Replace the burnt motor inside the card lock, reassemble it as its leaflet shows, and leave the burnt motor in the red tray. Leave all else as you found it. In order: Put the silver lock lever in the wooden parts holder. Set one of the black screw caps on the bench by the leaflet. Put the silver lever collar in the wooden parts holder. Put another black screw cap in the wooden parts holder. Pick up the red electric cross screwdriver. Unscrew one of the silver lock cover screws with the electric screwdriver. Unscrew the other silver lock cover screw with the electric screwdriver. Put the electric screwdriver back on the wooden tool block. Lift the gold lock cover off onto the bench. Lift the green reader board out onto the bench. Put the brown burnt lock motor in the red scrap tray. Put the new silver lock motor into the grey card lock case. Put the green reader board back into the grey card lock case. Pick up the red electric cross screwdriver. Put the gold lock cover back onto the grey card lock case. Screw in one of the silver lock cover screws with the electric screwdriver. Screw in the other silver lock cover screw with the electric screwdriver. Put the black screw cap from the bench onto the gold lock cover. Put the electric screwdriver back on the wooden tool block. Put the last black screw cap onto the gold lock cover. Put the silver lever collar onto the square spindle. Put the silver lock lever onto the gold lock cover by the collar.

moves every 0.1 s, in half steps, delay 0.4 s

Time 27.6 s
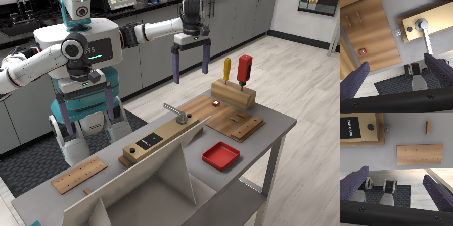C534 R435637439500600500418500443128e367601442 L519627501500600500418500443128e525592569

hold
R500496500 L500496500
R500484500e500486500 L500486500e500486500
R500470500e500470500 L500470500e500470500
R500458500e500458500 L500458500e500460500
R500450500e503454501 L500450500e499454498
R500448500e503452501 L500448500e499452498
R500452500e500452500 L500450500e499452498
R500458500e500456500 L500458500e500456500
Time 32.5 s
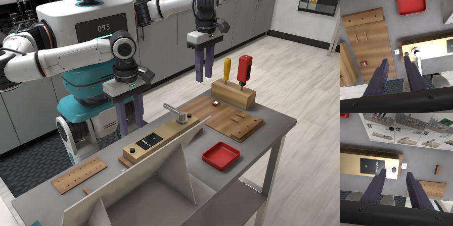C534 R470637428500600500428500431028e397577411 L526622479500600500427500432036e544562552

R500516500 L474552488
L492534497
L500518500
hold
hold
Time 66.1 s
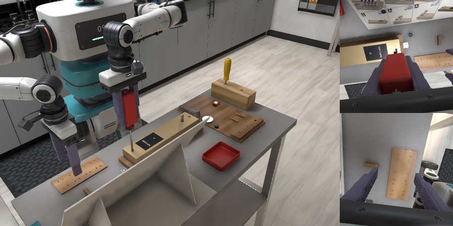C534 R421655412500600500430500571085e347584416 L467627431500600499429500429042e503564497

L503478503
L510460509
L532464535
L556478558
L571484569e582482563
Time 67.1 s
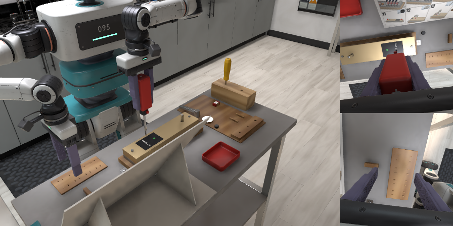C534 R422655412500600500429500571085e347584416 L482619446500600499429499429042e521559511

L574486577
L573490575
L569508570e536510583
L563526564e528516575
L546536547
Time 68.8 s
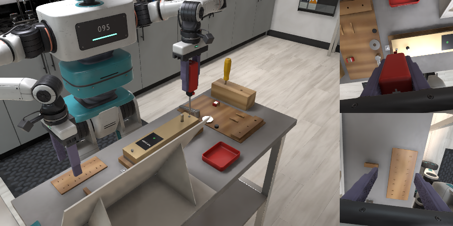C534 R421655412500600500430500571085e347584416 L517626481500600500429500429042e545566550

L500510500
L500514500
L500518500
L502520499
hold
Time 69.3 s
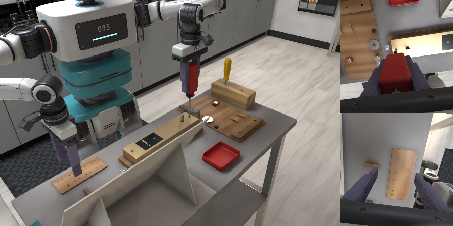C534 R421655412500600500430500571085e347584416 L517628481500600500429500429042e545567550

R502500499
hold
hold
hold
hold
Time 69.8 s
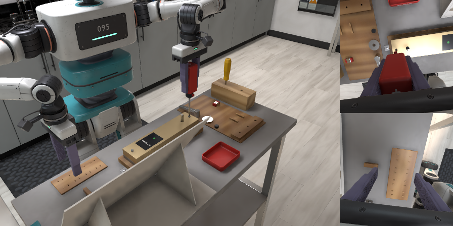C534 R421655412500600500430500571085e347584416 L517628481501600500429500429042e545567550

L502518499
hold
hold
hold
L502518499
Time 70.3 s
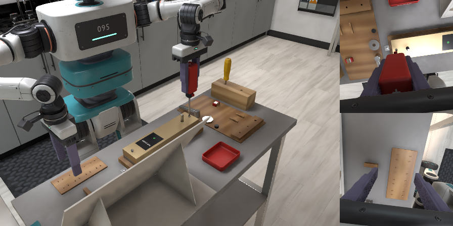C534 R421655412500600500430500571085e347584416 L517628481501600500429500429042e545567550

hold
hold
L502518499
hold
hold
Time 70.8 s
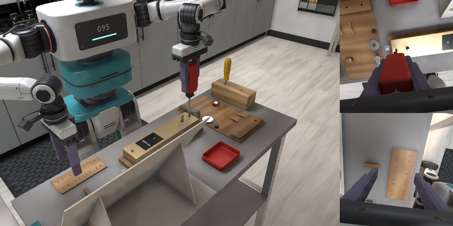C534 R421655412500600500430500571085e347584416 L517628481501600500429500429042e545567550

hold
hold
L500518500
hold
hold
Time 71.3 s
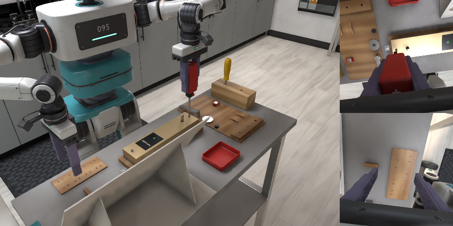C534 R421655412500600500430500571085e347584416 L517628480501600500429500429042e545567550

hold
hold
L502520499
hold
hold
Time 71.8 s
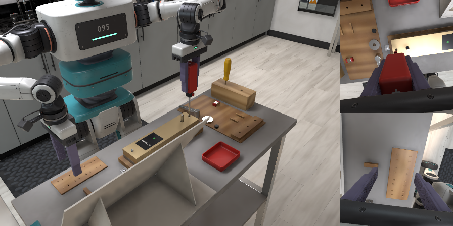C534 R421655412500600500430500571085e347584416 L517627481501600500429501429042e545567550

hold
hold
hold
L502508499
R504500500 L503494501
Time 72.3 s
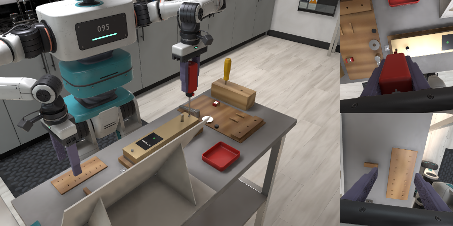C534 R421655412500600500430500571085e347584416 L517627480501600500429500429042e545567550

R513500506 L503478503501498502500
R525498516 L507462506500494500500
R546498532 L522472519500482500500
R568496545 L538490533500472500500
R584494554 L547500540500466500500e507500553
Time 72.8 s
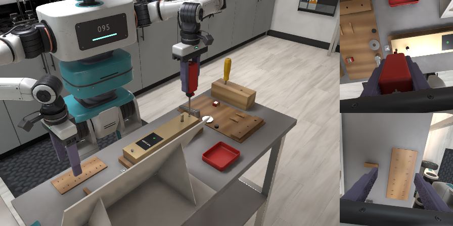C534 R422655412500600500430500571085e348584415 L517627481500600500429500429042e545567550

R590494558 L550500541500464500500e505500554
R592496557 L548500542500462500500e503504554
R592496557 L548500542502462499500
R593494559 L548500542502464499500
R593494559 L549498539500464500500
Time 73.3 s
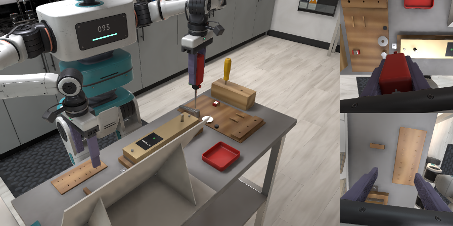C534 R439654423499600500429500571085e368584409 L526622488500600500447500415042e546566561

R593494559 L550500541499462498500
R593494559 L548500542499462498500
R593494559e599494535 L546500543500464500500
R592496557e592490540 L548498542500464500500
R584502552e580498542 L550500541502464499500
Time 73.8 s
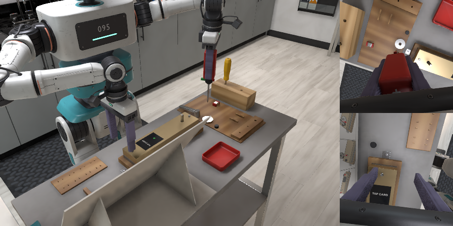C534 R464653439499600500430500571085e398585411 L539623499500600500480500402042e546568574

R570510544 L547500540502464499500
R543518524 L547498540500462500500
R514526510 L548500542500462500500
R502518499 L547500540500464500500
R499506498 L547500540501464497500
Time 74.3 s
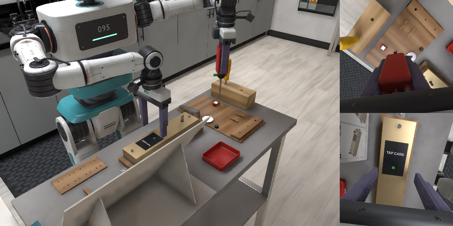C534 R488652454499600500430499571085e423584422 L553623511500600500515500401042e544571584

L548500542501464497500
L548498542500464500500
R500500500 L545498539500466500500
L541500534500470500500
L528500524499478498500
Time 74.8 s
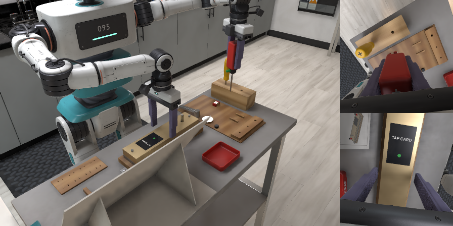C534 R492656456500600500430500571085e425586424 L566623522501600500548500412042e542573592

L516498513499486498500
L508496505
hold
L500498500
hold
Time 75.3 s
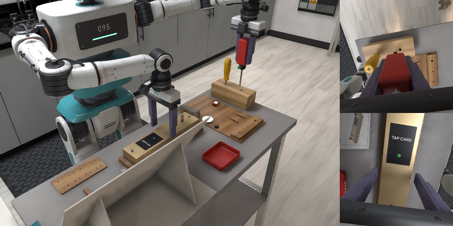C534 R492656456500600500430500571085e424586424 L576624530500600500570500429042e541574595

hold
hold
R500514500 L500498489
R500526500 L499498479501498502500e504486483
R499532498 L499504479e504486483
R497528499500500500460 L501508485500500500500e503496490
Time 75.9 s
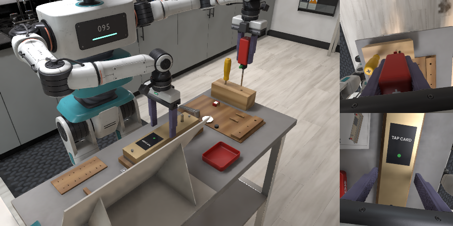C534 R492656456500600500430500571085e424586424 L577624531501600500571500430042e541575595

R498518501500500500460 L500514494e503508497
R500506500500500500460 L499520498e501508502
R500500500500500500460 L500536500
R500500500500500500490 L500550500
R500500500500500500490 L501554502
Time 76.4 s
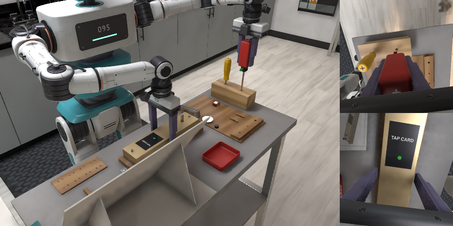C534 R492663456500600500430500571074e424589424 L577626527500600500571500430042e542573592

R500500500500500500490 L501550502
L498536501
L497524499500500500515
L499510498500500500514
L500502500
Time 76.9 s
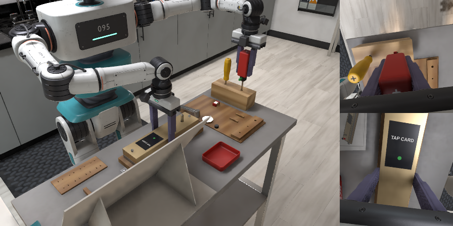C534 R492663456500600500430500571074e424589424 L577639527500600500571500430042e542577593

hold
hold
hold
hold
hold
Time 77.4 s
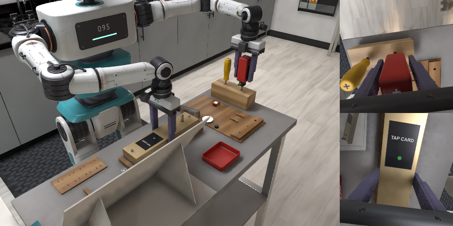C534 R492663456500600500430500571074e425589424 L577642527500600500571500430056e542577593

R500496500 L500488500
R500490500 L500474500
R500484500 L500452500
R500478500 L500432500
R500466500 L500422500
R500452500 L500418500
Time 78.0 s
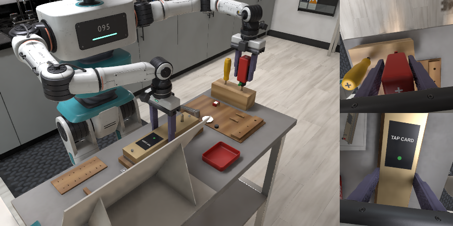C534 R492662456500600500430500571074e425589424 L577639527500600500571500430056e542577593

R500442500 L496418500e503472484
R497444503 L486424497502500499483e500468487
R481464518 L455462489e497484499
R463486538 L422506480
R444510555 L407528480
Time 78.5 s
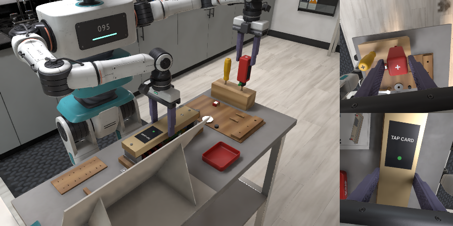C534 R492652456500600500430500571074e424584423 L577619527500600500571500430056e543572591

R435530565 L404532478
R439552559 L409542479
R452564548 L415554479
R467564532 L422566480
R484554519 L427572483
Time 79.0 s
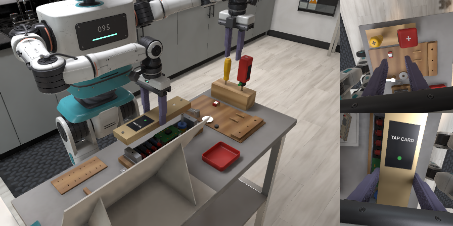C534 R481651467500600499430501571074e421584421 L557618522501600501571500430039e542571592

R493542509 L430574484499502503500
R497532503 L434574484
R500526500 L439568485e507508480
R500522500500500500514 L446560488499500503500e507504478
R500512500500500500511 L462542491
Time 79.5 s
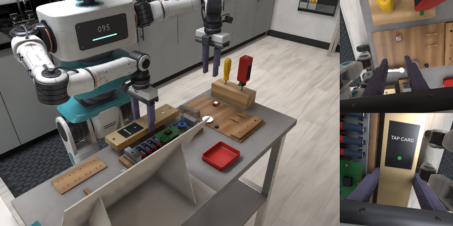C534 R473666475500600500430500571074e421592422 L537635517501600501571500430039e543575591

L477526496
L490512497
L497504499
hold
L500498500
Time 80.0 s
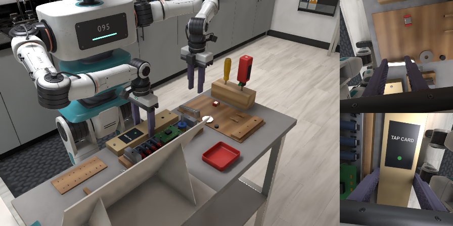C534 R473671475500600500430500571074e421595422 L524649514500600500571500429039e545576586

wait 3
R500488500
R500470500
R500444500
R505426496500500500460
R527432481500500500460
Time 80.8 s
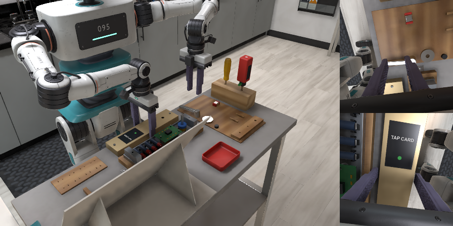C534 R473671475500600500430500571085e421594422 L524650514500600500571500429039e545577586

R556450466500500500460
R577470454500500500460
R583486449500500500479
R576502452
R561514462
